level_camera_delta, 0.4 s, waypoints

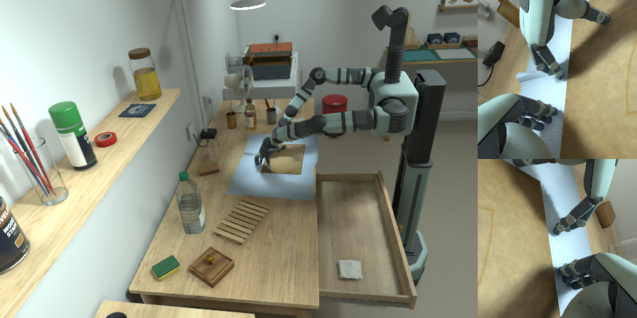R 70 1062 1663, 1 98 21, -94 8 -33, 81, tips 12 -11 103, 17 89 104, 3 89 106, -11 90 102. L 28 1061 1541, 4 100 -6, 49 -7 -87, 81, tips 12 11 103, 18 -90 104, 3 -90 106, -11 -90 102. Base. Camera 1858, -6 54 84, 99 10 0

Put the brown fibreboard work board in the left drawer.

R511500498500500500499t500500500i500500500m500500500r500500500 L501504499499500499500t500499500i500500500m501500499r500501500 B500500500
